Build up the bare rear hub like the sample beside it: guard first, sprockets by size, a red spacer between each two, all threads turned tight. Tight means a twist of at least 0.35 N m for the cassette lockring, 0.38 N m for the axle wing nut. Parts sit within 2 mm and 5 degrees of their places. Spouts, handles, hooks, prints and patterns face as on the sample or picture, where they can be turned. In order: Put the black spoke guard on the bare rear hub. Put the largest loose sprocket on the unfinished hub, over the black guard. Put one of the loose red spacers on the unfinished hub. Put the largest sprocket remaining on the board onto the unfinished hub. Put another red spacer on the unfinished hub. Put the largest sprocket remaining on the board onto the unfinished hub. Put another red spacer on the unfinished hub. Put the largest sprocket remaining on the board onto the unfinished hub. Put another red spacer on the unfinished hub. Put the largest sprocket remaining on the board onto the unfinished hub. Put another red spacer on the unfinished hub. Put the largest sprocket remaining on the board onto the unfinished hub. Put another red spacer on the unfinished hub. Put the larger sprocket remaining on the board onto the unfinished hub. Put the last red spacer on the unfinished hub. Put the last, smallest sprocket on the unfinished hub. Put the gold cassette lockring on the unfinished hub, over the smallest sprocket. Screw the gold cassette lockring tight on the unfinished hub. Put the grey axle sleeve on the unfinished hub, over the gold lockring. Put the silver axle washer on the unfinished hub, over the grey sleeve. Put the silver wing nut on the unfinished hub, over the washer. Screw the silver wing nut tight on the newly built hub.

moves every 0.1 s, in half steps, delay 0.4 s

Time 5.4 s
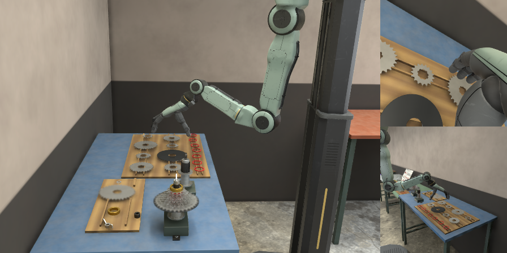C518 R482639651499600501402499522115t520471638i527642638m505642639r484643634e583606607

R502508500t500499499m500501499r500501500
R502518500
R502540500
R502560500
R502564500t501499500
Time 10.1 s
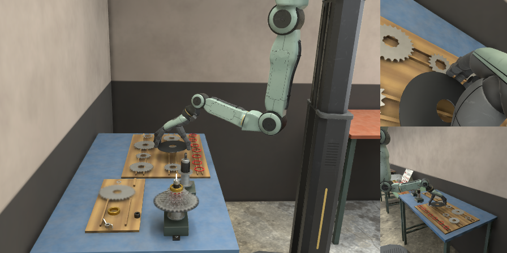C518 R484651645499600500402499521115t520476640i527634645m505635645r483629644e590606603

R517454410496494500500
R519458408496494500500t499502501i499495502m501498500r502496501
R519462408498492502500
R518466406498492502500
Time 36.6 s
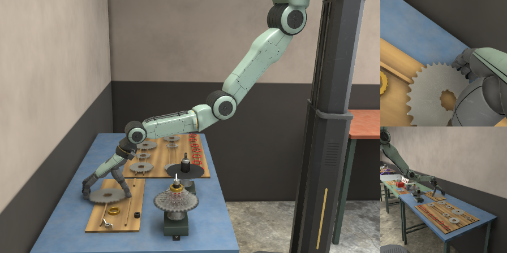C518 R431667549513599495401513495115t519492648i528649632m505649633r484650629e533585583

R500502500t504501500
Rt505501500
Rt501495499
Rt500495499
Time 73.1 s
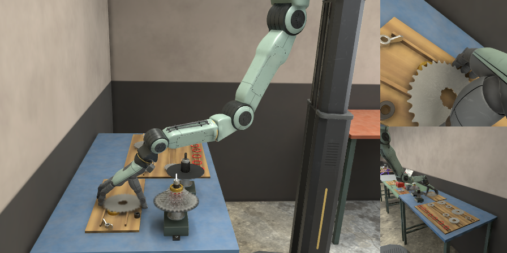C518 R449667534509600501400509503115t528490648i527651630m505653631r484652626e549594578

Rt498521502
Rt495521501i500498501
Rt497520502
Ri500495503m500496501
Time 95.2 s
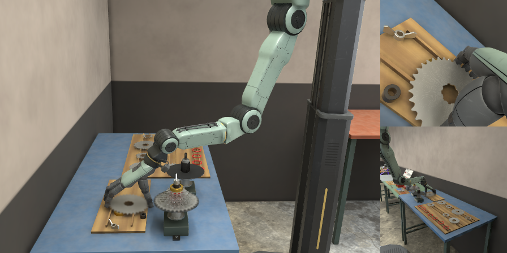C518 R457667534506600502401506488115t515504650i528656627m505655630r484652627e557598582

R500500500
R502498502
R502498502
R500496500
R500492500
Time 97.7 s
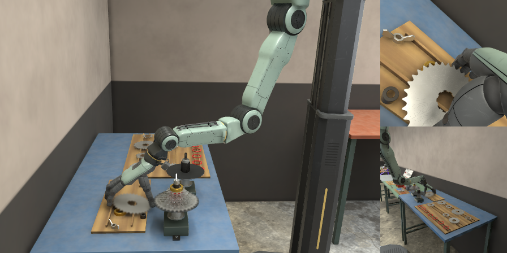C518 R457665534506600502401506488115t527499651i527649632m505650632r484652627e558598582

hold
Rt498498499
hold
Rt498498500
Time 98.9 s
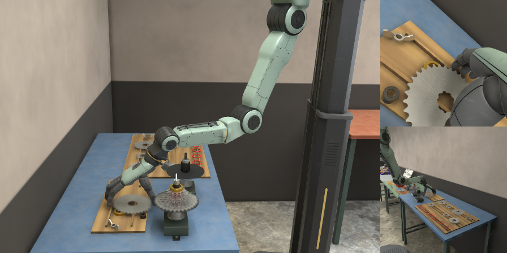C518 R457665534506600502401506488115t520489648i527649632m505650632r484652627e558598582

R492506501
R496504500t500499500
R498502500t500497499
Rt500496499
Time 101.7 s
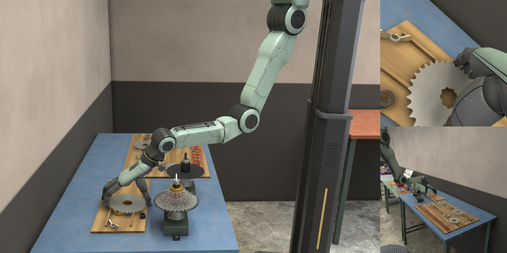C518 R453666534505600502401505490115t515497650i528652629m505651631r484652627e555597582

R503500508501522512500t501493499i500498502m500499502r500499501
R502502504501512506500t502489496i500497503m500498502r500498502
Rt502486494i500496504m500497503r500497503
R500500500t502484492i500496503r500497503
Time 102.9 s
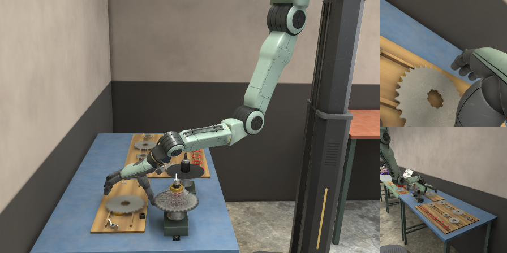C518 R452662536491599503402490517115t519473639i527647634m505648635r484648630e560599580

Rt500499499i500497502m500497502r500497502
Rt500499500i500497502m500497502r500497502
Ri500497502m500497502r500497502
Rm500498502r500498502
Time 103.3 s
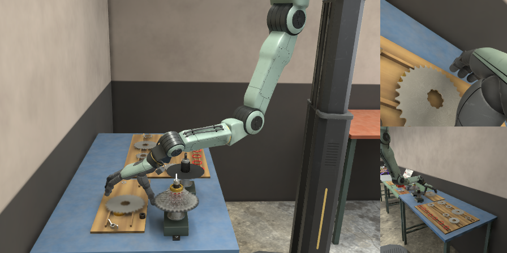C518 R452662536491599503402490517115t520473639i527643637m505644638r484645633e560599580

R494502499500500498500
R479508494499500488500
R469512491496500480500
R479516494
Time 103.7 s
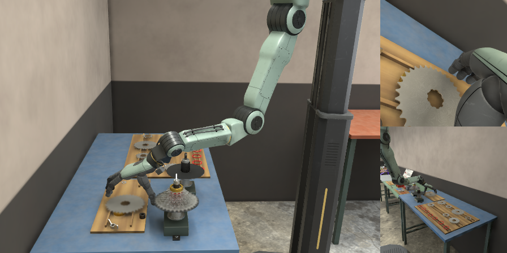C518 R452662536491599503402490517115t519473639i527639640m505640641r484641636e560599580

R498518498500500496500
R512510501
R518502500
R520502498
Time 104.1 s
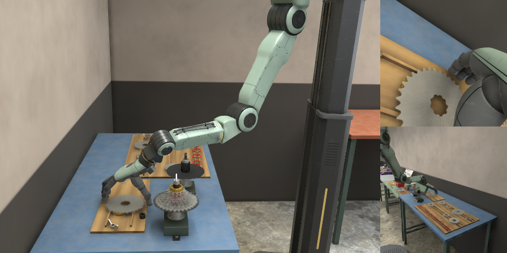C518 R448664535500600502401500517115t519473639i527639640m505640641r484641637e553595577

R516500498
R510502499
hold
hold
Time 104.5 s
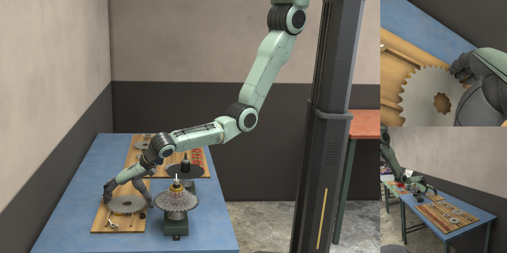C518 R451666534501600502401500517115t519473639i527639640m505640641r484641637e553595577

R501498506501504512500
R499498512504508522500
R499502508503506514500
R494504503500502504500
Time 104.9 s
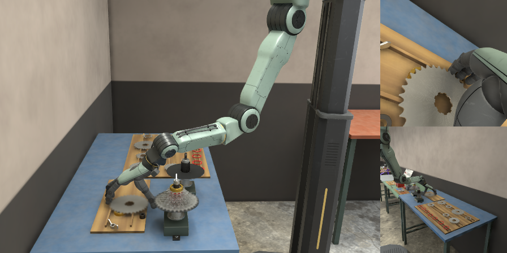C518 R452667534500600502401500517115t519473639i527639640m505641641r484641637e555596578

R492504501
R492502501
R494500501
Rt500501500
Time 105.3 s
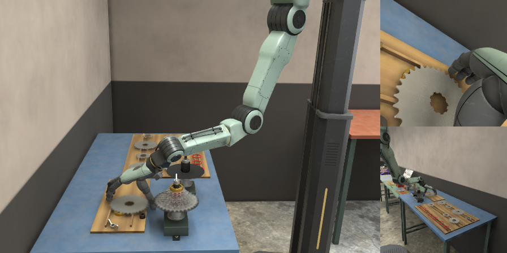C518 R452666536491599504403490521115t519473639i527639640m505640641r484640637e558598579

hold
hold
Ri501497502
Ri501493503
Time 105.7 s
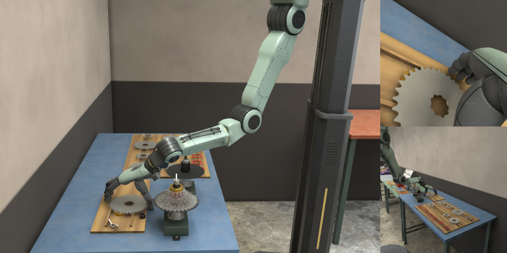C518 R450667536491599504403490521115t519473639i527639640m505640641r484640637e557597578

Ri502493503
Ri503493503
Ri504492503
Ri504492503
Ri503492502
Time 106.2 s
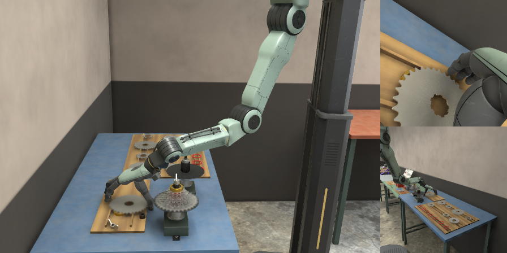C518 R450667536491599504403490521115t519473639i528636642m505640641r484640637e557597578

Ri503492502
Ri503492502
Ri503492502
Ri503492502
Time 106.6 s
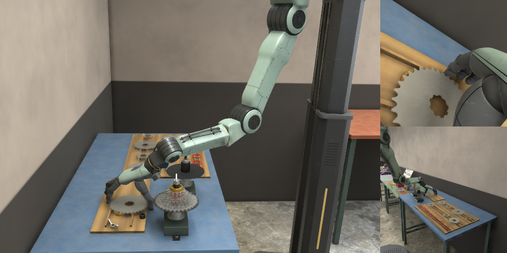C518 R450667536491599504403490521115t519473639i532628645m505640641r484640637e557597578

Ri503492502
hold
R500500500
R500498500
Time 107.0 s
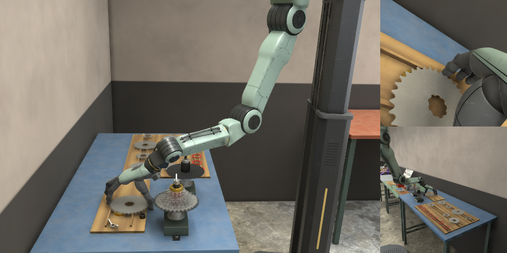C518 R450667536491599504403490521115t519473639i537626645m505640641r484640637e557597578

R500494500
R500492500
R500488500
R500486500
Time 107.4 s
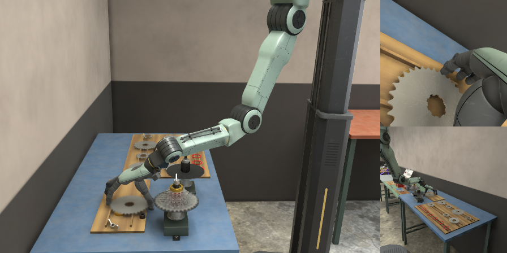C518 R450667536491599504403490521115t519473639i540625646m505640641r484640637e557597578

hold
R500498500
hold
Ri499496501
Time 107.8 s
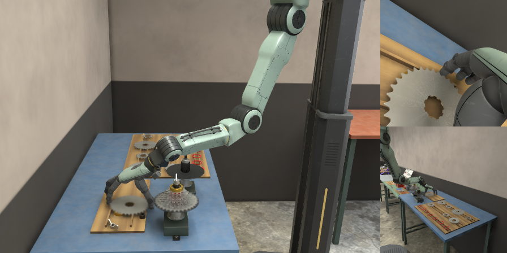C518 R450665536491599504403490520115t519473639i540623646m505640641r484640637e557597579

Rt500504503i490511498m500494504r500494504
R500498500i491519495m500497502r500497502
R500496500t501500500i493521492m500501499r500501499
R502494500t498498498i495511494
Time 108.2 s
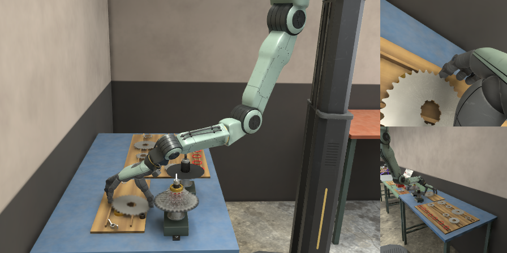C518 R450664536491599504403490520115t519473639i540618647m505640641r484640637e557597579

R506492499
R510492499t500499499
R510494499
R508498499
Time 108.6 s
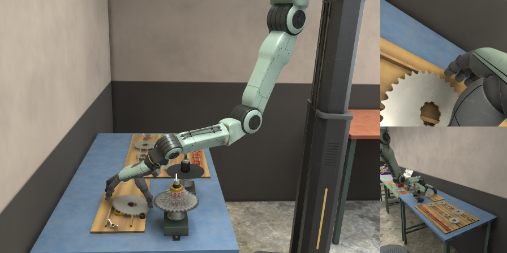C518 R450664536491599504403490521115t519476641i531635643m505637643r484638638e557597579

hold
hold
hold
R505506487500486502500
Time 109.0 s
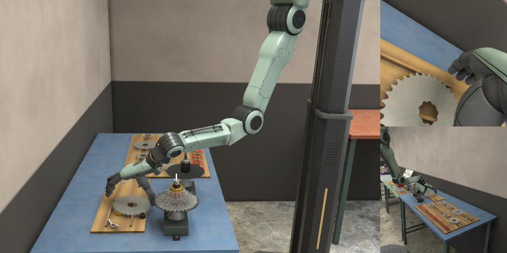C518 R452662536490599504403490521115t519473639i527639640m505640641r484640636e559598579

R512512477498474502500
R510518483498482500500
R502520496498494500500
R492516501
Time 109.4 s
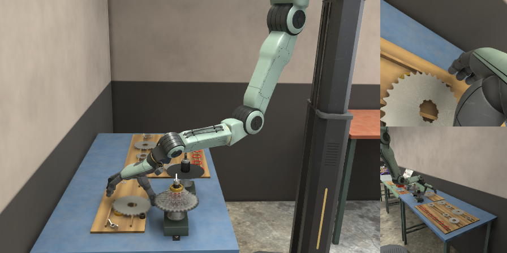C518 R452662535490599504402490519115t519473639i527639640m505640641r484640636e559598579

R486508501
R484500502
R486500501
R490500501
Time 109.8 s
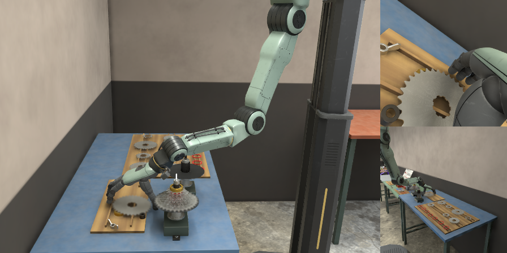C518 R454666532489599502401489508115t519473639i527639640m505640641r484640636e561599581

R494500501
hold
Rt501500500
hold
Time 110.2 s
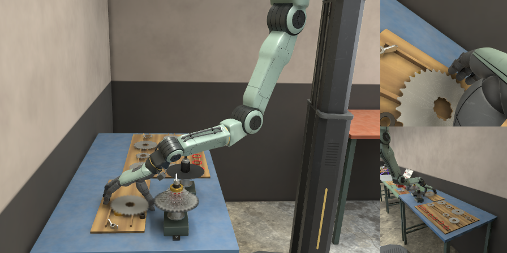C518 R450667533489599502401489508115t519473639i527639640m505640641r484640636e558598580

hold
hold
R496498500
R494498501500500502500
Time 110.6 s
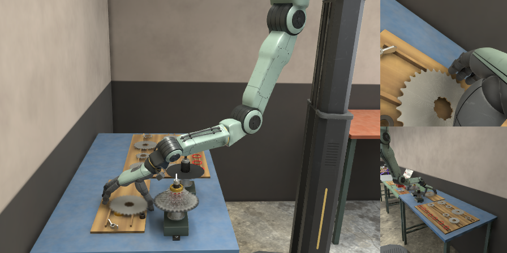C518 R450667533489599501401489508115t519473639i527639640m505640641r484640636e558598579

hold
hold
hold
Ri501495504m500493505
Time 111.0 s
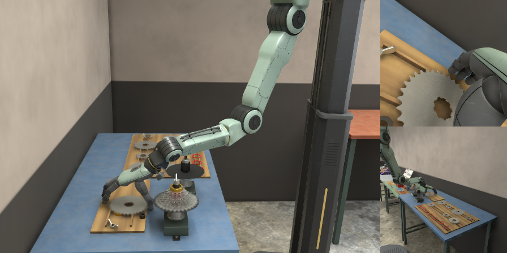C518 R449667533489599502401489508115t520473639i527639640m505640641r484640636e557598579

Ri501487505m500488504
Ri502487505m499488504
Ri504487504m497492503
Ri505486503m499486501
Ri505486503m501486501
Ri505486503m503486501
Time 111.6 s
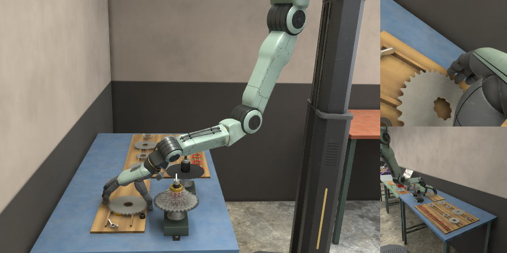C518 R449667533489599502401488508115t520473639i528630644m505631645r484640636e557598579

Rt499501500i505485502m504486500
Ri504485502m504486500
Ri503486502
Ri500486502
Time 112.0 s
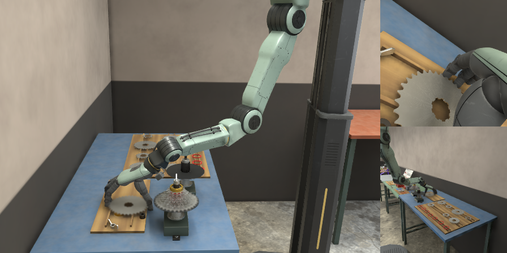C518 R449667533488599502401488508115t520472639i534624646m504623646r484640636e557598579

Ri498487502m500487500
hold
R502500500
R500498500
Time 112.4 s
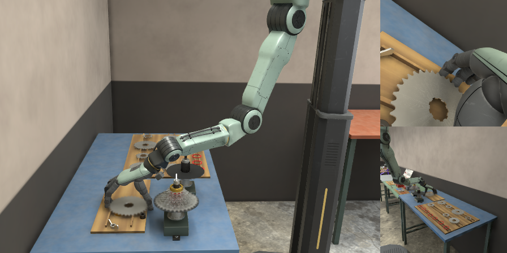C518 R449666533488599502401488508115t520471638i541622646m508621647r484640636e557598579

R500496500
R500494500
R500494500
R500494500
hold
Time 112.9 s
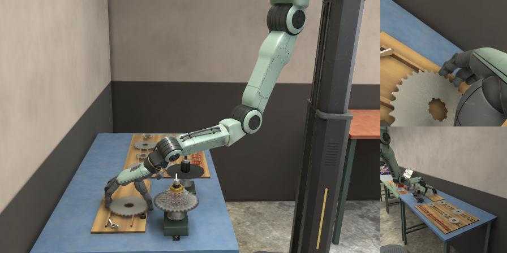C518 R449666533488599502401488508115t520471638i542621646m508621647r484640636e557598579

R500500500i499494501m500493500
Ri500495500m501493499
Ri500494500m501492499
Rm500494499
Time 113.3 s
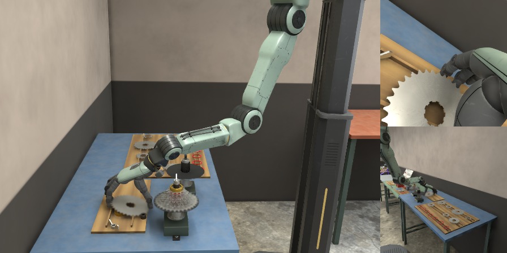C518 R449665533489599502401489508115t520472639i540611648m508612647r484640636e558598579

R500498500i500501500m499499500
R500496500t500500499i500504500m499502500
R500490500t500499499m500503500r500501499
R498486500t500498499i500503500m500504500r500502499
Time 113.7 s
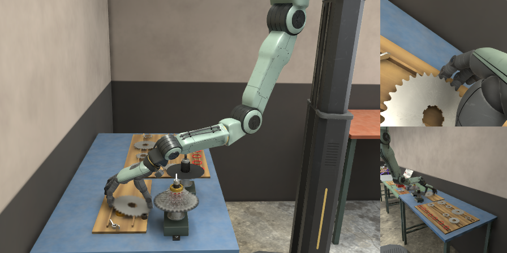C518 R449665533489599502401489508115t519472638i540607648m509609646r484640636e557598579

R498480500i500502500r500502498
R498476500t501496498i498504500m499505501r500504497
R500476500t500493495i493509501m498511502r500507494
R502480500t501492493i493513501m498516500r500509492
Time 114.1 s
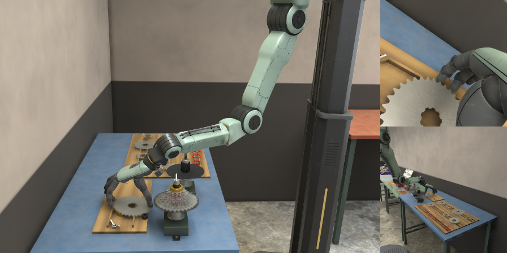C518 R449663533489599502401488508115t519472638i540610648m508611646r484641636e558598580

R500488500t502491492i493516498m498519495r500508492
R500496500t503492493i494515494m499516493r500508493
Rt500496496i495513493r500504496
Rt500499498i497509494r500501499
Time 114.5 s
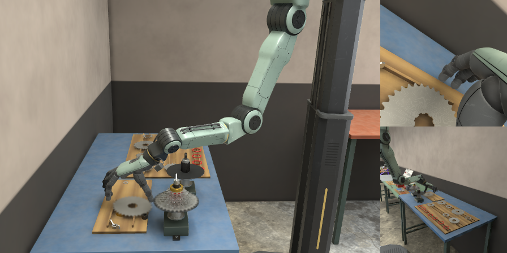C518 R448658533488599501401488508115t517466635i536618649m507620648r484647631e558598580

R500500500t500501500r500499501
Rt500502502m499501500r500498503
Rt500503502r500497503
Rt500503502r500497503
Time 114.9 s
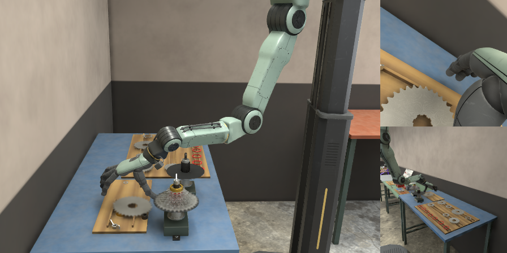C518 R448657533489599502401488508115t519457627i528637642m506639641r484655623e558598580

Rt500503502r500497502
Rt500503503r500497503
Rt500502503r500497503
Rt500502504r500497503
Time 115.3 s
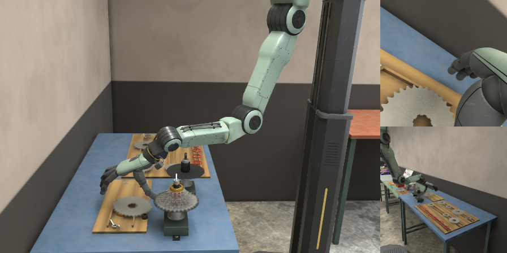C518 R448657533489599502401488508115t520460629i528639640m505640641r484652626e558598580

Rt500502503r500497502
Rt500503503r500497502
Rr500497502
Rt500503502r500497502
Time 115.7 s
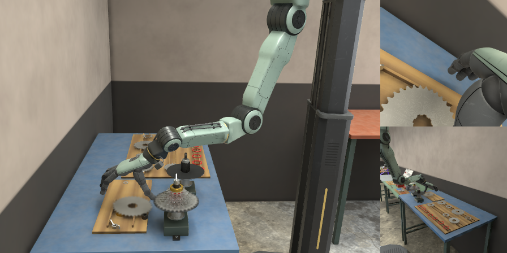C518 R448657533489599502401488508115t520463633i528639640m505640641r484648630e558598580

Rt500503501r500498502
Rt500503501r500498503
Rt500503501r500498502
Rt500503503i498498502m500487502r500494503
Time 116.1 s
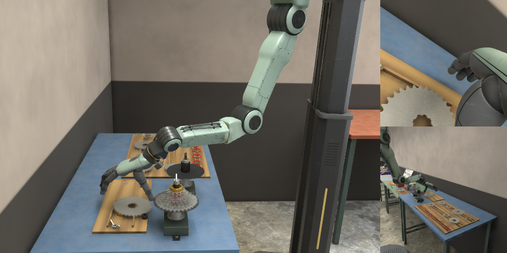C518 R448657533489599502401488508115t520467636i528639640m505640641r484645633e558598580

Rt501507505i495493505m500450496r499463506
Rt500512508i493488507m501426474r500422485
Rt502514508i494488506m503432452r502419457
Rt503510505r504447443
Rt499506502m502488478r503482460
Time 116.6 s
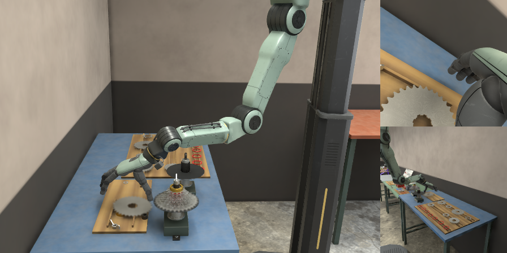C518 R448657533489599502401488508115t520471638i527639641m505637642r484641636e558598580

Rm500497492
Rm500499494r500500494
R500498502500496500500t499507501i500498501
R500496504500488502500t500510501i500494501m500500497
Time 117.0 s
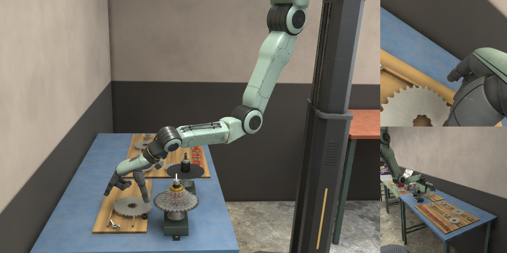C518 R448657533489599502401488508085t522486647i520626648m508554597r486550591e558598580

R503494506500480502500t500512501i500491502
R505492508500476502500t500511500i500490501
R503492508500476502500t500511500i500490500
R503496508500476502500t500510500i500490500
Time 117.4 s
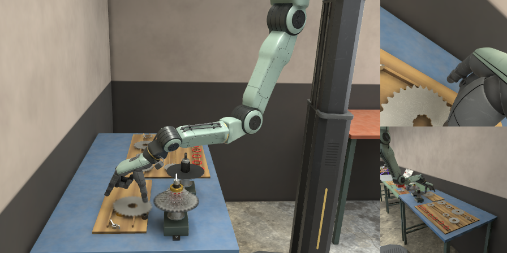C518 R448657533488599501401488507081t520489648i520625648m508553591r486549580e558598580

R503498508498478502500t500510495i500490499
R503498510498478502500t501511488i500490495
R505500510500476502500t501510484i500489489
R505498510500476502500i501491485
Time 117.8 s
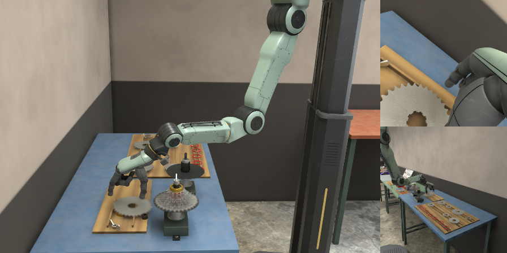C518 R449656534487599500401487490059t520504649i520612650m508553590r486549580e561600584

R503500508498476502500t501506491i502491486
R503500508498478502500t501507495i502491491
R503500508500478500500t501510497i502490496
R503500508500476500500t500509499i501491499
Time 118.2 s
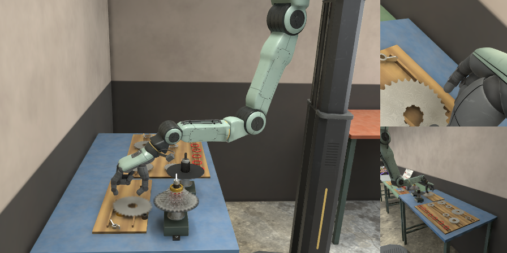C518 R450655536485599497405485472037t521519638i520597645m508553590r486549580e563601588

R503500508498476502500t500506500i501490500
R505502508498478502500i500495500
R503502508500478502500t501504500i501495500
R503500508500476502500i500499500
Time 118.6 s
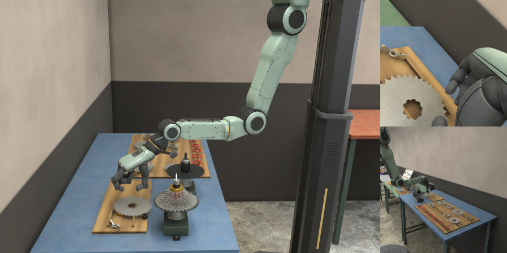C518 R451655537485599494412484456023t522527629i522585630m508553590r486549580e564602590

R503500508500476500500t501503498i502492497m500500498r500500498
R503502508500476500500t500498500i500498500m500500501r500499500
R503502508500476502500t500501500m500500501
R503500508498478502500t500503499i500498500m500500501r500500501
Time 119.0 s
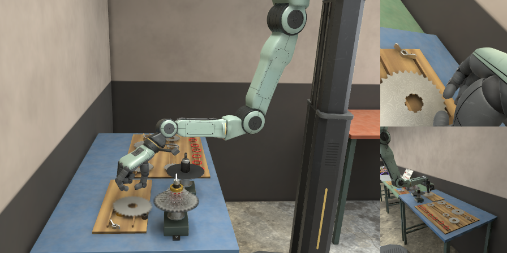C518 R451655539484598491423482439010t522535629i524576631m508553589r486549580e562601593

R503502508498478502500t501512495i502490495m500500496r500501497
R503502508500476500500t500501500i500501500m500500499r500501500
R503502508500476500500t499499502m500500501r500500501
R501502508500478502500
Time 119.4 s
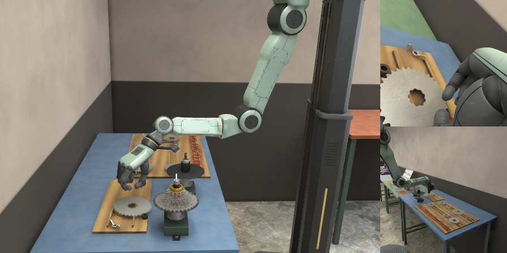C518 R452656541485598488436481425008t523536629i524573630m508552590r486548580e559601594

R501504508500478502500
R503504508500476502500
R503504508500476500500
R503504508500476500500
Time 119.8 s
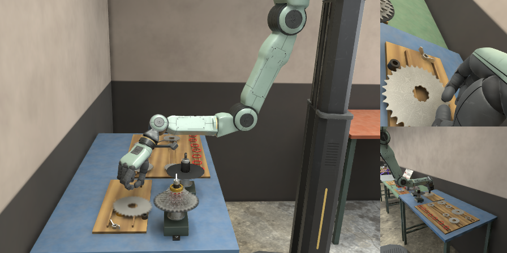C518 R453656542486598485449480416002t523540627i525571629m508552588r486549579e556599595

R503506508500478502500
R503510508500482500500
R503512508500484500500
R503514506500486500500
